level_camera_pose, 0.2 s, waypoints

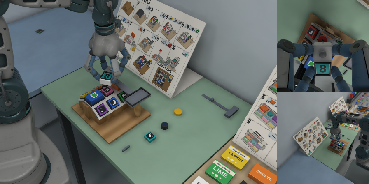R -103 591 744, 0 100 0, 45 1 -89, 55, tips 0 -38 156, 37 0 156, 0 37 157, -37 0 156. Base. Camera 747, -1 67 74, 100 1 0
R474648436500600500545501411055t500500500i500500500m500500500r500500500 B500500500

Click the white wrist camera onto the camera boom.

R495649424500600500503500400041t500520492i468500485m500468485r533500485
